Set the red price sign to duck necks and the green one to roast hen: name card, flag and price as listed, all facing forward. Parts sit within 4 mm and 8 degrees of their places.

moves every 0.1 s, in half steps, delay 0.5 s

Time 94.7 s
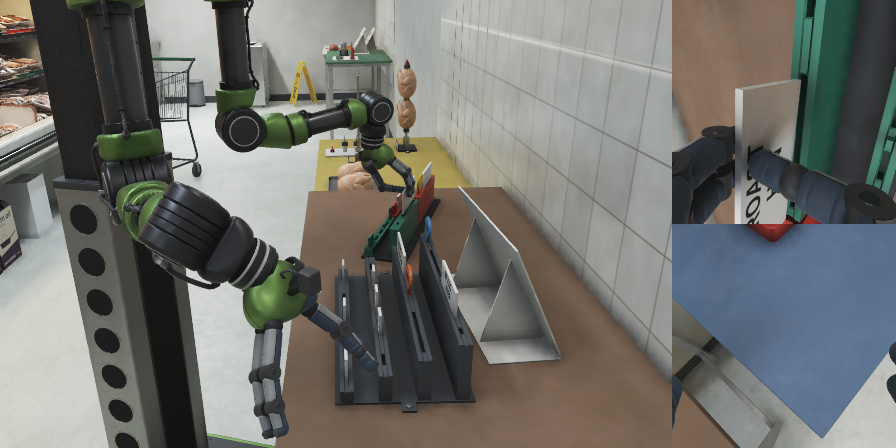C522 R492605385542581460431500428126t500425646i512574647m488574647e417573471 L536627615554583488423555531000t500489634i512477650m488477650e439574586

L495500495
L496500497498500502500
L498500500496500501500
L500502502491500502500
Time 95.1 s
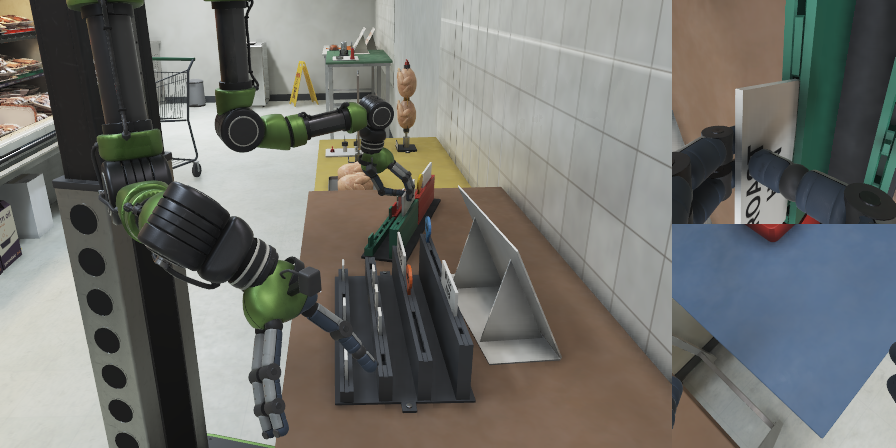C522 R492605385542581460431500428126t500425646i512574647m488574647e417573471 L536629615554583488422555532000t500489634i512477650m488477650e439574586

L499504504491500502500
L499506504491500502500
L499508504
L499510504496500501500
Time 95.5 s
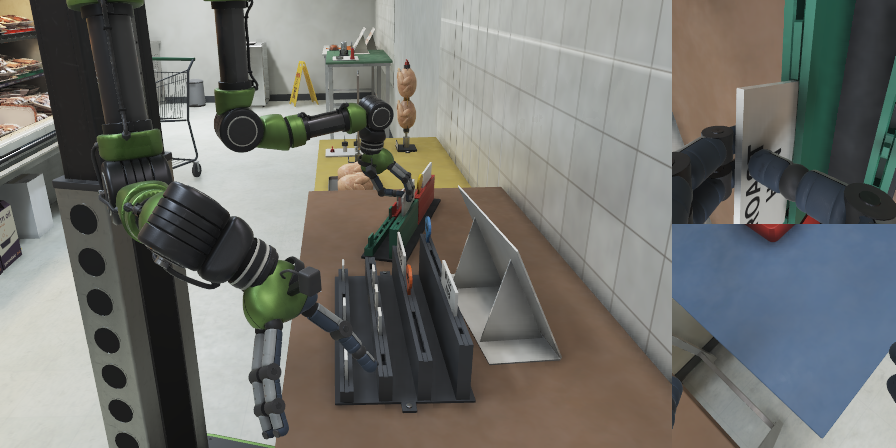C522 R492605385542581460431500428126t500425646i512574647m488574647e417573471 L536629614554583488422555531000t500489634i512477650m488476650e439574586

L500512502
L500510502
L498508502
hold
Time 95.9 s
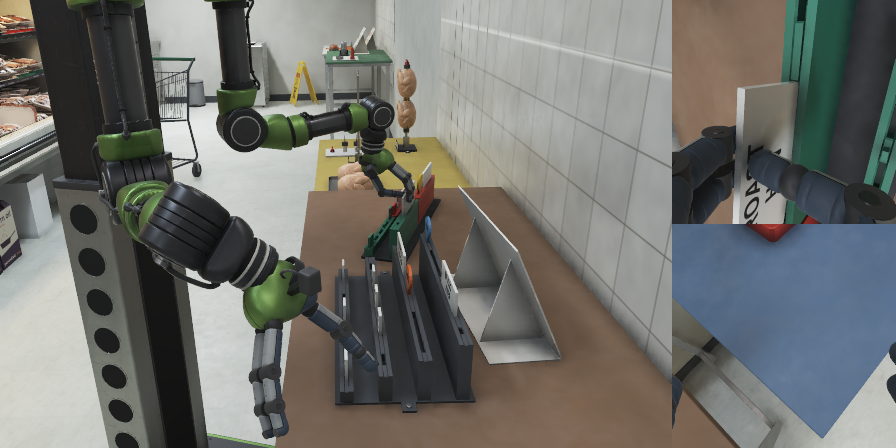C522 R492605385542581460431500428126t500425646i512574647m488574647e417573471 L536630615553584485422555529000t500489634i512477650m488476650e440574586

hold
L498500502
hold
hold
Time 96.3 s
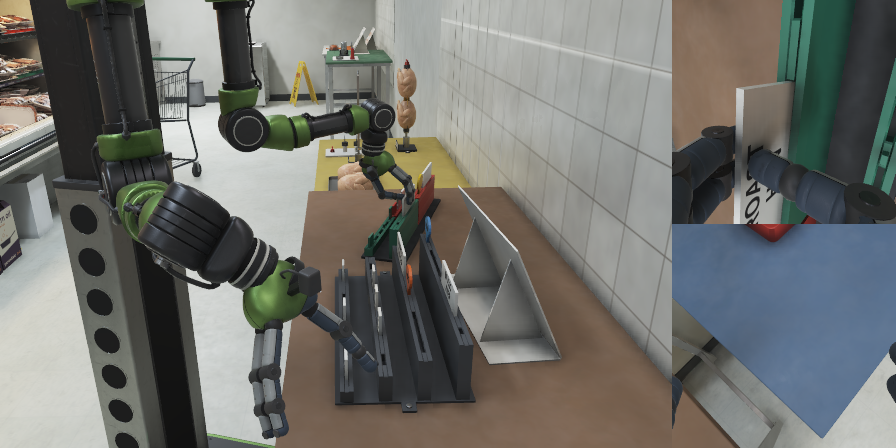C522 R492605385542581460431500428126t500425646i512574647m488574647e417573471 L536632615552584483421555528000t500489634i512477650m488477650e441574587

Lt500500499i500492501m500492501
Lt500499498i500491501m500491501
Lt500499497i500490501m500490501
Lt500500499i500494499m500494499
Lt500501501i500496499m500496499
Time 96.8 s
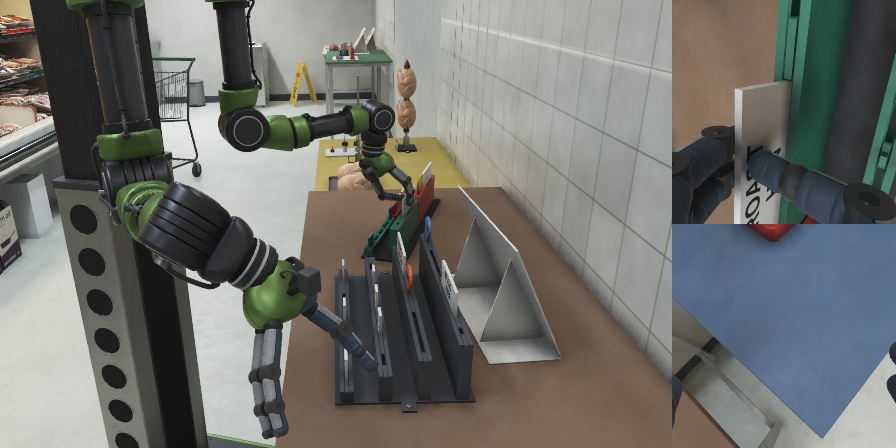C522 R491605385542581460431500428126t500425646i512574647m488574647e417573471 L536632615552583483421555528000t500489634i512477650m488476650e441574587

Li500496499m500496499
Li500496498m500496498
Li500496498m500496498
Li500496498m500496498
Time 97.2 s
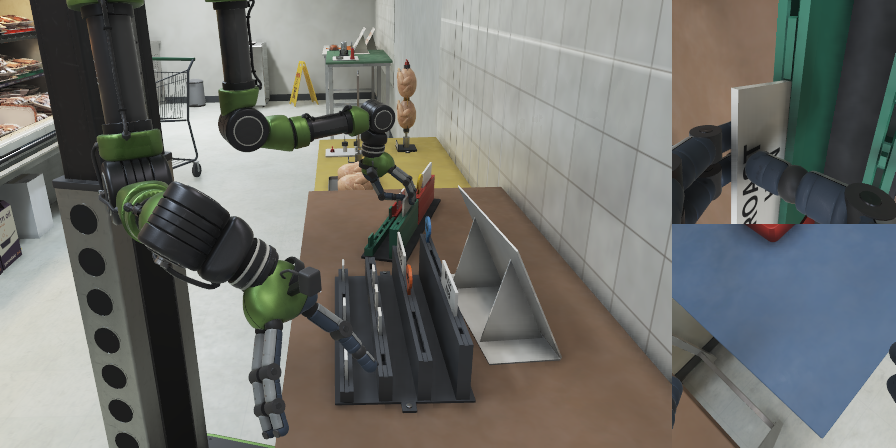C522 R492605385542581460431500428126t500425646i512574647m488574647e417573471 L536632615552584483421555528004t500488631i512467651m488467650e441574587

Li500496498m500496498
hold
hold
hold
